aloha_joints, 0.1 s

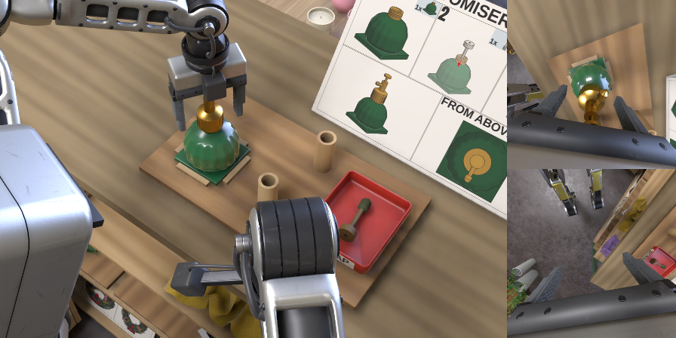R joints 117 6 -69 83 -64 115 -92, 341 19 261, 0 0 -100, 0 100 0, 110. L joints 9 134 -21 104 -48 74 97, 317 476 123, 0 0 -100, 98 20 0, 86. Torso joints 344. Camera 267 -225 883, 11 60 -79, 99 -16 1
[0.150, 2.337, -0.367, 1.817, -0.845, 1.289, 1.700, 0.79, 2.042, 0.111, -1.198, 1.444, -1.112, 2.010, -1.614, 1.00, 0.344]

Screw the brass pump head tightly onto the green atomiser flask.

[0.149, 2.337, -0.366, 1.816, -0.845, 1.289, 1.700, 0.42, 2.042, 0.111, -1.198, 1.445, -1.112, 2.010, -1.614, 1.00, 0.344]
